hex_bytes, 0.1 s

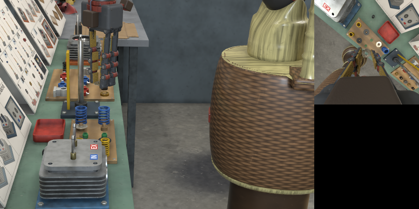R -119 360 1171, -1 100 1, -78 -1 62, 31. Camera 534, 2 34 94, 100 -5 0

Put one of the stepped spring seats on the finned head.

8FD7617FF800800800CC3
